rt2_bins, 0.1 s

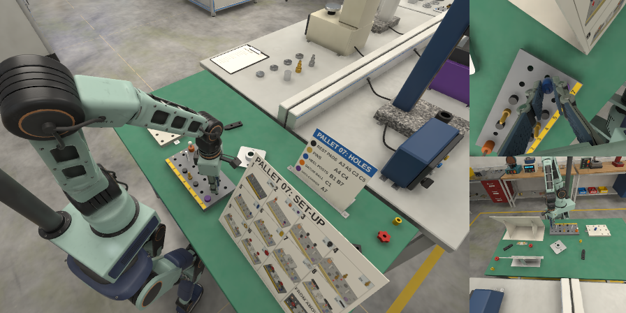R 278 -214 937, 0 0 -100, -93 -36 0, 19. Base. Camera -94 -503 1655, 56 31 -77, 47 -88 -2

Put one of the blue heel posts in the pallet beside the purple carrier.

0 129 128 127 128 128 128 255 128 128 128
